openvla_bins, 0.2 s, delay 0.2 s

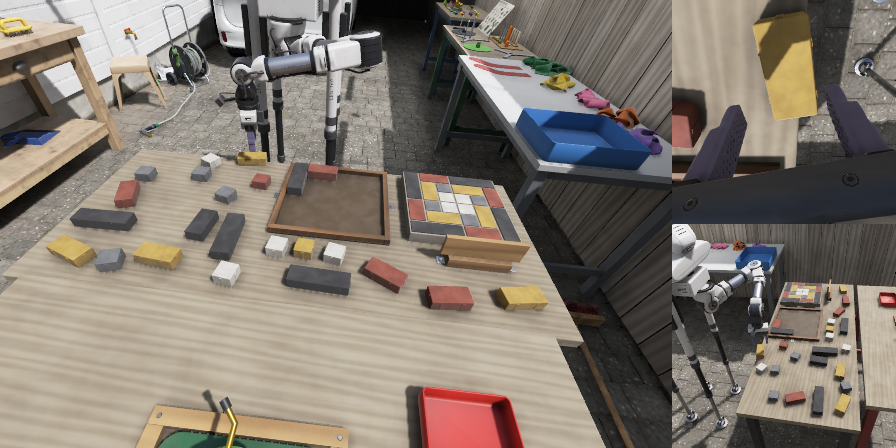R -280 -275 1049, -6 73 68, -16 -68 72, 64. Base. Camera 1405, 6 -73 -68

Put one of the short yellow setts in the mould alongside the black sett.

128 128 128 128 129 128 148 128 128 128
